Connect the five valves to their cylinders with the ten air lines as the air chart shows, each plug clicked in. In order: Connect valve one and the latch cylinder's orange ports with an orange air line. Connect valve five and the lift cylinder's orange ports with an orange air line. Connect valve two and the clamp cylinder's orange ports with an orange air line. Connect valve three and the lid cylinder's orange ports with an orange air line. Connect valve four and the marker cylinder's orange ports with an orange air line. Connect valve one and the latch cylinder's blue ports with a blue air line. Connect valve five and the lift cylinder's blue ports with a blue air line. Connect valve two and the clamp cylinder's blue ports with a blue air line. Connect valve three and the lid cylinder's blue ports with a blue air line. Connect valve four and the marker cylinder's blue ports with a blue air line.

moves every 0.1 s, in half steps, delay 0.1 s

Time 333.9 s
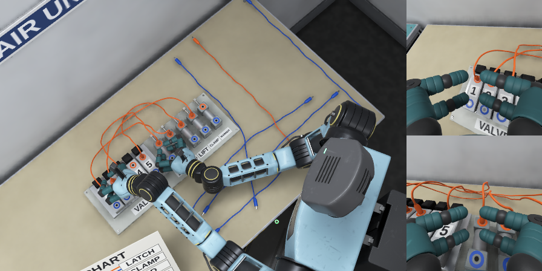C572 R445903370421525555558503582011t519486607i519513607m481514607r481486607e562885360 L406888338425562522546526585013t519515609i519485609m481485609r481515609e502874276

R513442470504448535500t500499501i500501501m500501501r500499501 L472432484501496562500
R524442486504446539500t500500501i500502502m500502502r500499502 L485422490503502565500
R536452495503442537500 L497416499501508566500
R546466496499438531500 L510416510501512566500
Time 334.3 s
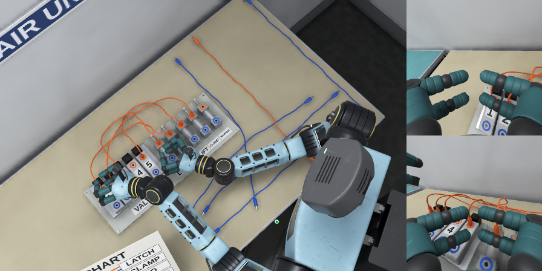C572 R447894365405508531532510594011t519486608i519513608m481513608r481487608e571886369 L401877336408534521534539586013t519514609i519485609m481485609r481515609e504876272

R554482494495436519500 L524416521498518565500
R562496487491434508500e559464602 L540420530497526564500
R566508483487434494500e553454601 L555426540495532560500
R573520479486438480500e543442607 L569436548492538558500
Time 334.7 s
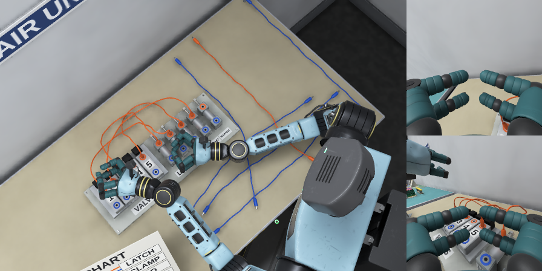C572 R455891363400498497496515599012t519486609i519514609m481515609r481486609e582883384 L405863340405501530527550582013t519514609i519485609m481485609r481515609e506879267

R578528478484442468500e536436599 L579446556490542554500
R583534480483450459500e550458554 L591460563487546549500
R585538483483458450500e555474524 L599470568485550546500
R587542487485470442500 L609484569481552539500
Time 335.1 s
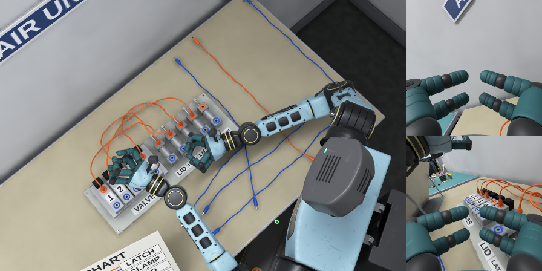C572 R468896359407513465470527591012t519486609i519514609m481515609r481486609e590874399 L418854350418477552528563573013t519514609i519485609m481485609r481515609e507881261

R586544492488482435500 L612496570478556534500e485498462
R583546503492496433500 L613508569476558527500e476492463
R580546514493508432500 L609512569475560521500e455480461
R578546524499518434500 L599508563473562513500e418452453
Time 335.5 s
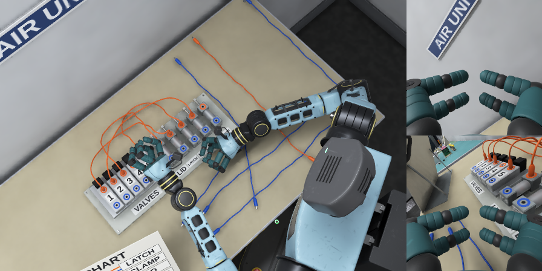C572 R482904358420540455473544586012t519486609i519514609m481515609r481486609e599872400 L436853362442471576534576555013t519514609i519485609m481485609r481515609e506881255

R578544531503526436500 L589502555471562505500
R577540539506532439500 L577496539467562503500
R580540539507536440500 L567500524461556500500
R587538540510536441500 L559508506453550502500
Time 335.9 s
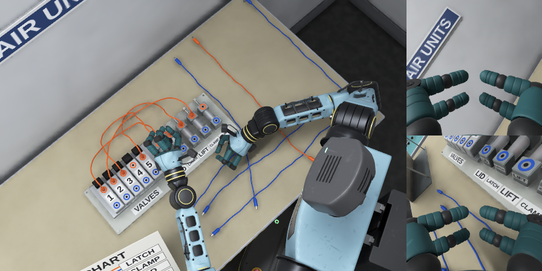C572 R493911362432563463497549587012t519486609i519514609m481515609r481486609e606870398 L450854372469481593544584532013t519514609i519485609m481485609r481515609e490871247

R595540537513536442500 L552520491446542503500
R605540534516532440500 L543534475440534504500
R616538530518530439500e517486506 L535544464435528503500
R626536527521524437500 L523550452432518502500
